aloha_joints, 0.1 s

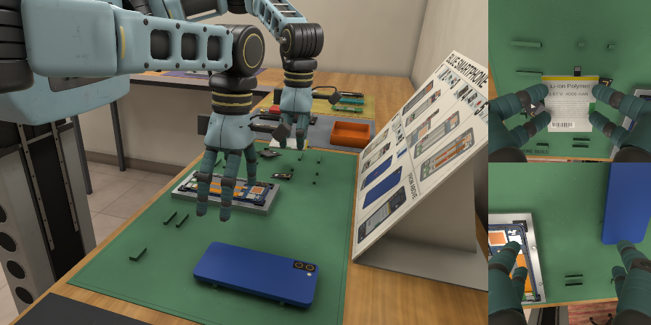R joints 96 32 -99 103 -88 88 -18, 444 -97 68, 0 -8 -100, 0 -100 8, 112, tips 19 -66 131, 19 64 131, -19 64 131, -19 -64 131. L joints 112 36 -122 96 -74 70 -34, 497 168 59, 0 0 -100, 7 -100 0, 44, tips 19 30 115, 19 -30 115, -19 -29 115, -19 31 115. Torso joints 656. Base. Camera 619 -554 349, -28 86 -42, 95 32 2
[1.951, 0.633, -2.127, 1.678, -1.290, 1.227, -0.593, 0.39, 0.019, 0.030, 0.115, 0.019, -0.030, 0.115, -0.019, -0.029, 0.115, -0.019, 0.031, 0.115, 1.679, 0.551, -1.733, 1.806, -1.533, 1.527, -0.322, 1.00, 0.019, -0.066, 0.131, 0.019, 0.064, 0.131, -0.019, 0.064, 0.131, -0.019, -0.064, 0.131, 0.656, 0.000, 0.000, 0.000]

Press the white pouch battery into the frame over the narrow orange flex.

[1.955, 0.540, -2.087, 1.771, -1.286, 1.212, -0.431, 0.26, 0.019, 0.027, 0.114, 0.019, -0.025, 0.113, -0.019, -0.026, 0.113, -0.019, 0.028, 0.115, 1.671, 0.659, -1.728, 1.709, -1.534, 1.515, -0.526, 1.00, 0.019, -0.066, 0.131, 0.019, 0.066, 0.131, -0.019, 0.066, 0.131, -0.019, -0.066, 0.131, 0.656, 0.000, 0.000, 0.000]
